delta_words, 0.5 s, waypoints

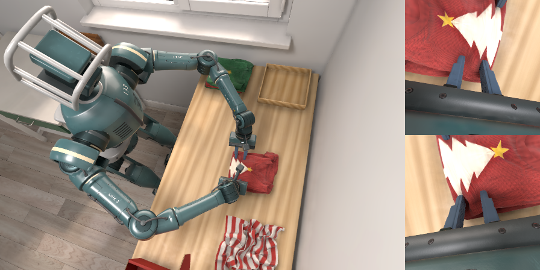R -1 1023 255, 12 90 42, 96 -1 -26, 28. L 29 1021 368, -12 90 -42, -98 -3 21, 27. Base. Camera 1045, -13 89 43, 99 14 0

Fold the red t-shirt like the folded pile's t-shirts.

R right 5 down 5 near 2 tipaway 0 close 10 L right 5 down 6 tipaway 0 close 9 B500500500
